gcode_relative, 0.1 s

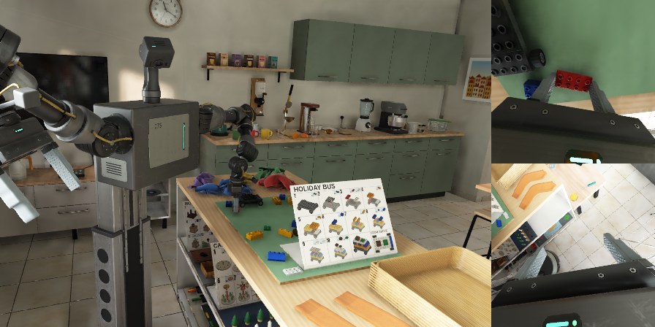R 457 -672 490, 48 27 -83, 40 -91 -6, 110. L 164 450 39, 0 0 -100, 47 -88 0, 63. Base. Camera 975 -1013 702, -45 85 -26, 88 48 5

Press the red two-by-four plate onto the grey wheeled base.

T2 G91 G1 X-3.3 Y10.8 Z10.2 A-0.1 B-0.1 C2.6 S52.7
